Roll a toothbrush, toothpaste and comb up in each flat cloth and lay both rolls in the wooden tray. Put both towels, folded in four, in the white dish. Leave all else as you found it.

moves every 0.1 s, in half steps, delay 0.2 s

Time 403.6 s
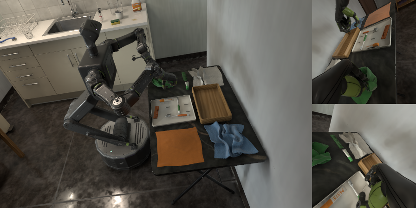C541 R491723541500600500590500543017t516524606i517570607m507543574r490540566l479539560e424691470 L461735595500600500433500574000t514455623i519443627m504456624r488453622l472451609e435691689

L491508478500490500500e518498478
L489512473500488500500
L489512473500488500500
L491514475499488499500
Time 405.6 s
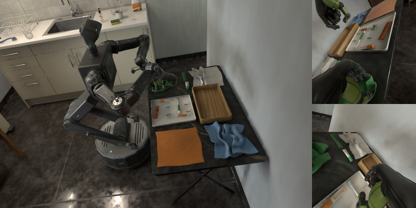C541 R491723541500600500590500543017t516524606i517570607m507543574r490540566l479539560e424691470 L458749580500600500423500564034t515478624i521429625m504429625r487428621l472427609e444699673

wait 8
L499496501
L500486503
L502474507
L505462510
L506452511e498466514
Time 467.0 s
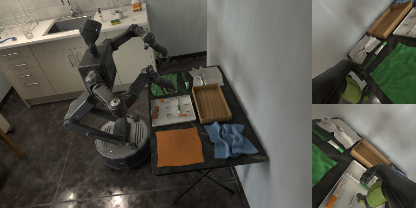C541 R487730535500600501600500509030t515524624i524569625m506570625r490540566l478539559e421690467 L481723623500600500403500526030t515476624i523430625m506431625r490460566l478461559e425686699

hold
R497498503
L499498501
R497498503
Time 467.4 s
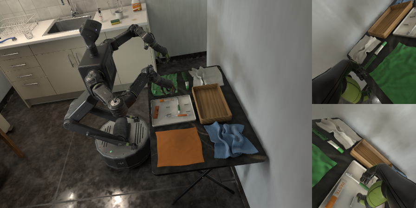C541 R487730536500600501600500509030t515524624i524569625m506570625r490540566l478539559e421690467 L481723623500600500403500526030t515476624i523430625m506431625r490460566l478461559e425686699

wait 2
L497498500
Lt500501501i500499501
Lt500509502i499490503m499508496
Lt500521502i497477502m499521478
Lt500528499i494473499m499523463
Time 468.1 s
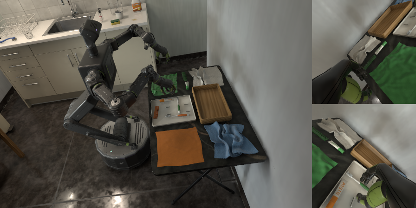C541 R486730536500600501600500509030t515524624i524569625m506570625r490540566l478539559e421690467 L481723624500600500403500526031t515476625i523429626m506431625r490460566l478461559e425686699

Lt500528497i493475496m499514460
Lm500506471
Li498492498
Li499498499m501501494
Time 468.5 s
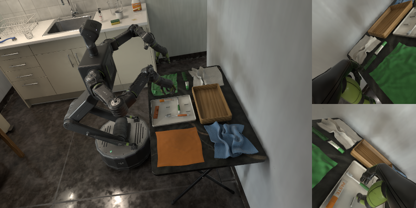C541 R486730536500600501600500509030t515524624i524569625m506570625r490540566l478539559e421690467 L481723624500600500403500526065t515507624i517399625m505455584r490460566l478461559e425686700

hold
Rt500499500i500502500m500499500
Rt500491502i499511502m499491494
Rt500479502i497524502m498481479
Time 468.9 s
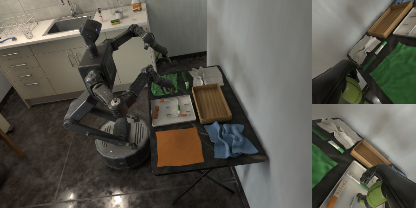C541 R486730536500600501600500509030t515524624i524569625m506570625r490540566l478539559e421690467 L481723624500600500403500526070t515512623i516397625m506456575r490460566l478461559e425686700

Rt500469500i494527500m499475460
Rt500473497i493524496m501484459
Rt500482496i494514496m501495474
Rt500493498m501499490
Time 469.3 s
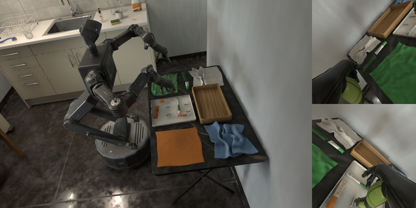C541 R486730536500600501600500509056t515499626i519595627m505546595r490540566l478539559e421690467 L481723624500600500403500526070t515512623i515398625m506456575r490460566l478461559e425686699

Ri499503499m500500495
hold
R505504494t500515501i500489502m500500497 L503498500t500489501i499512500
R517512485500502500500t500511501i500488502 L513500498500498500500
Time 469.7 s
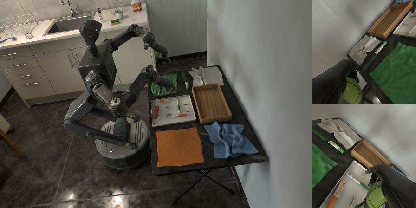C541 R486730536500600501600500509072t515488623i515606624m506544576r490540566l478539559e421690467 L481723624500600500403500526070t515512623i515398625m506456575r490460566l478461559e425686699

R525518479t500513500i500488501 L520504497500496500500t500487500
R526520478500504500500t500508496i500489493 L521504495500494500500t500490496i500510488
R523520478t500511490i500489489 L521502495t500488489i501512482
R523518481499502499500t501512483i501488483 L521502495500496500500t501487483i502511484
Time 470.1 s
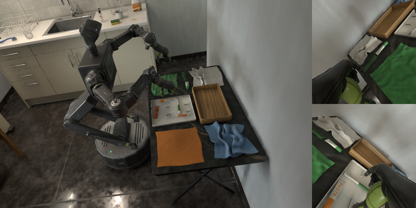C541 R491734533500600501600500508051t515502624i515592625m506544574r490540566l478539559e421692467 L484724623500600500403500524051t515499624i515410625m506456575r490460566l478461559e428687697

R522516482499504499500t501509486i501490488 L520502497500494500500t501490486i502508492
R521516484t501511491i501490493 L520502497t501492492i501503499
R518516484500502500500t501511497i501491498 L521502495501496499500t500497497i500503500
R517514485500504500500t500503499i500499499 L521502495501496499500t500497499i500501500
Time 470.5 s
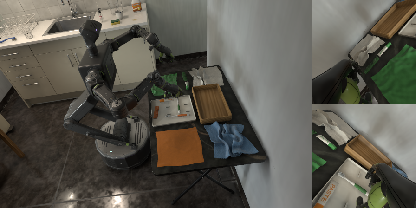C541 R496738528500600500600500505030t516515608i516576609m506544574r490540566l478539559e421694467 L489725622500600500402500520029t516484608i517425608m506456575r490460566l478461559e430687695

R514514488t500502500i500496500 L521502498500494500500i500503499m500501499r500500499
R512516490501502499500i500498500 L520504497t500498500i500501500m500501500r499500500
R511514491501502499500 L520504497499496499500i500502500
R507512493499504499500 L521502495500494497500i500499500
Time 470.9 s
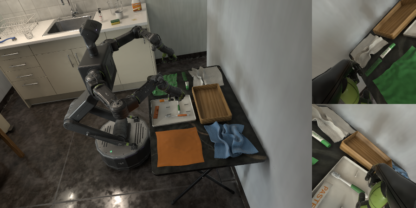C541 R500742525499600500600501503020t517522607i517571608m506544574r490540566l478539559e422696468 L494726621499600500401499516024t516481606i517427607m506456574r490460566l478461559e433687692

R504512496t500502499i500497499m500500499r500500499 L521502495
R503514497500502500500t500501500i500499500m500500501r500500501 L521502498500496500500i500499500r501500500
R501514499500502500500t500503499i500498499m500500499r500500499 L520502497500496500500
R500512500t501501500i500501500m500500501r500500501 L520502497500496500500e511496486
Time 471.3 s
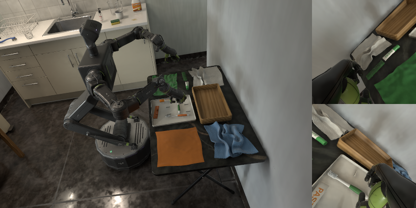C541 R502745524500600500600500501017t517524606i517568607m506544574r490540566l478539559e422697468 L499727620500600500401500514023t516479606i517427607m506457574r489460566l478461560e436688689

R499510501 L521504498500494500500e510496487
R499510501i500501501 L521502495
R497512500 L514502497500496500500
R497510500 L506498500
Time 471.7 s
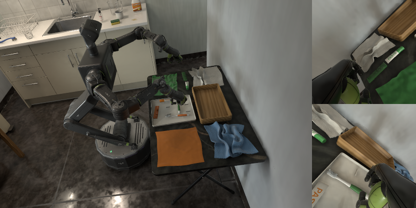C541 R502749524500600500600500501016t517525606i517568607m506543575r490540566l478539559e422698468 L504728619500600500400500510023t516479606i517427608m506457574r490460566l478461560e438688685

R497508500
R499508501
R499506501
R499502501
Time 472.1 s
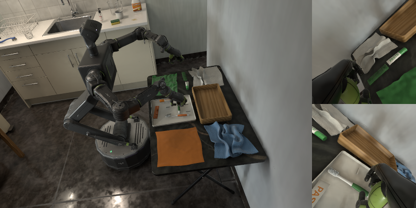C541 R502751524500600500600500501016t518525606i517568608m506544575r490540566l479539559e422699469 L506728619499600500400499508023t516479606i517427608m506457574r490460566l478461560e438688685

hold
hold
R499508501
R497518503
